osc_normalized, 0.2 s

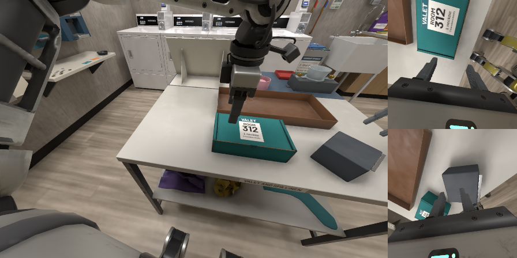R 542 -383 149, 9 29 -95, -58 -76 -29, 34. L 424 20 197, 7 1 -100, -99 -14 -7, 70. Base. Camera 118 27 396, 69 23 -69, 32 -95 0

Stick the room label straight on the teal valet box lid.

[0.095, -0.146, -0.066, -0.311, 0.108, -0.074, 0.37, 0.000, 0.000, 0.000, 0.000, 0.000, 0.000, -0.28, 0.000, 0.000, 0.000]
